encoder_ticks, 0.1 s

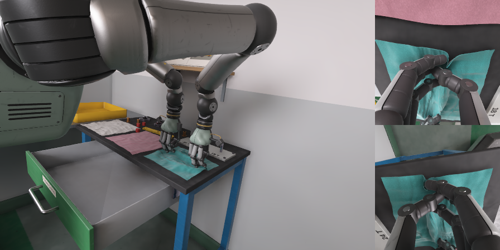R joints 107 22 -127 92 -59 16 -17, 559 -147 818, -2 0 -100, -100 6 2, 0, tips 0 2 139, 23 -11 140, 0 11 147, -23 -13 140. L joints 106 3 -128 81 -57 22 -15, 570 27 818, -1 1 -100, 100 -6 -1, 0, tips 0 -1 139, 23 6 140, 0 -11 147, -23 5 141. Torso joints 665. Base. Camera -30 -536 1153, 76 60 -25, 64 -76 11
3266,2294,605,3096,1371,2225,1850,0,0,2,139,23,-11,140,0,11,147,-23,-13,140,3259,2083,596,2969,1405,2300,1878,0,0,-1,139,23,6,140,0,-11,147,-23,5,141,665,0,0,2048

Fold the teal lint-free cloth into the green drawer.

3284,2298,613,3103,1357,2238,1850,0,0,16,130,23,-11,140,0,-9,139,-23,-13,140,3277,2088,605,2979,1392,2310,1879,0,0,-16,130,23,6,141,0,7,139,-23,7,140,665,0,0,2048
